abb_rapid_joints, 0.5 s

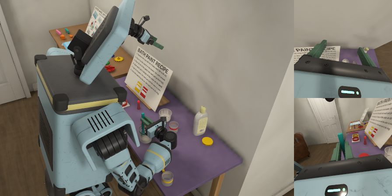R joints 22 -1 -26 86 93 -75 95, 346 101 167, -18 98 0, 98 18 0, 13. L joints 76 57 -35 115 58 -80 -148, 552 309 487, 80 -16 -58, -20 -98 0, 98. Torso joints 500. Base. Camera -165 -832 1127, 39 69 -61, 87 -49 0
T_ROB_R: MoveAbsJ [22.1,-0.6,-25.6,85.5,92.5,-74.8,95.1], vmax, fine, tool0;
T_ROB_R: g_MoveTo 12.5;
T_ROB_L: MoveAbsJ [76.2,56.7,-35.1,115.0,58.4,-80.2,-148.0], vmax, fine, tool0;
T_ROB_L: g_MoveTo 98.3;
Set_torso [500.0];
Set_base [0.0,0.0,0.0];

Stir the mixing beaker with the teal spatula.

T_ROB_R: MoveAbsJ [23.2,1.4,-23.8,85.0,94.6,-76.9,94.9], vmax, fine, tool0;
T_ROB_R: g_MoveTo 0.0;
T_ROB_L: MoveAbsJ [76.1,56.8,-35.0,115.0,58.5,-80.2,-148.0], vmax, fine, tool0;
Set_base [-0.1,0.2,0.0];
